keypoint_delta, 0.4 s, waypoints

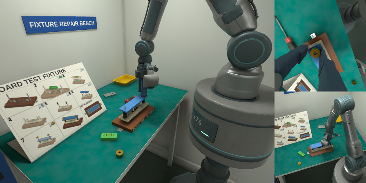R 34 373 750, -1 100 0, 24 0 -97, 38. Base. Camera 483, 0 43 90, 100 0 0

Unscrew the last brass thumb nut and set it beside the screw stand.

R486501507552500487449499512 B500500500
